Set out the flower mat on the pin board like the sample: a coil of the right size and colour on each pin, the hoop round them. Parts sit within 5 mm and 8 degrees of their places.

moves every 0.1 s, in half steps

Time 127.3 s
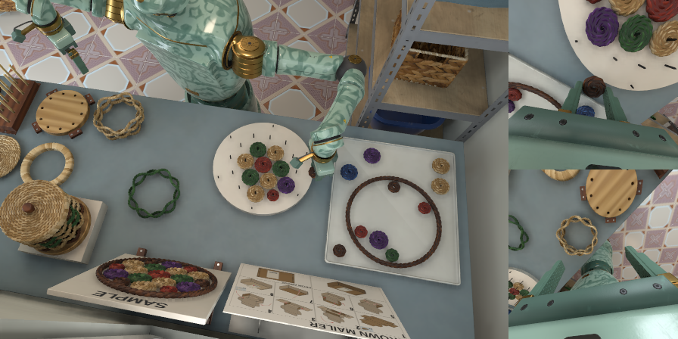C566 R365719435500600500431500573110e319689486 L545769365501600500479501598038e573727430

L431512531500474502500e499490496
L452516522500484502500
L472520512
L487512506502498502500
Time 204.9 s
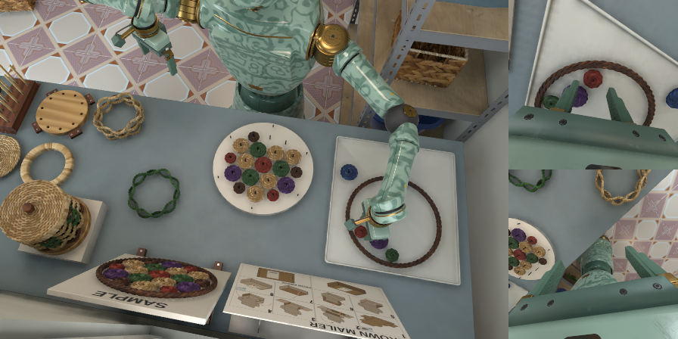C566 R430719432500600500424500565110e379689478 L583778320500600500492500600051e605731388

hold
hold
hold
hold
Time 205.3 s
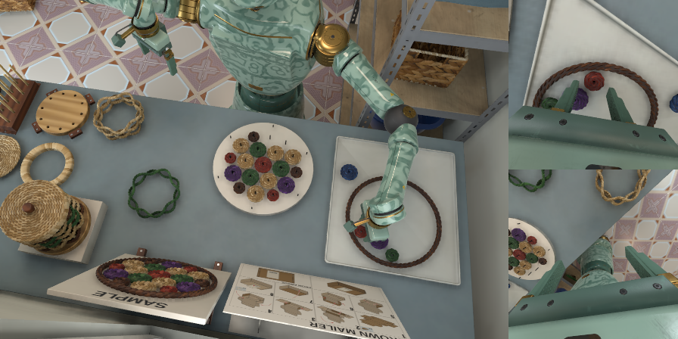C566 R430719432500600500424500565110e379689478 L583779320500600500491500600051e605731388

L500508502
L499516504
L500522502
L500522502
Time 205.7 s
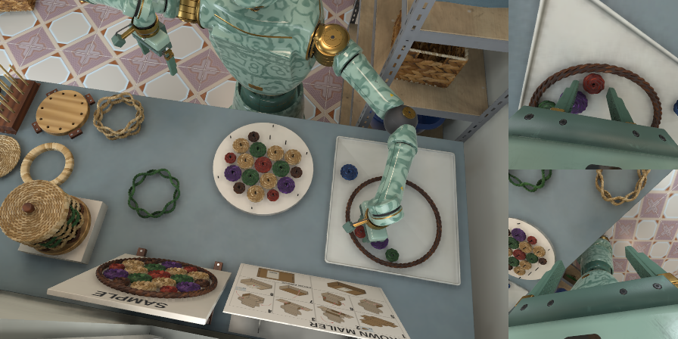C566 R430719432500600500424500565110e379689478 L583783320500600500491500600051e605733388

L500516502
L500508502
hold
L500500500
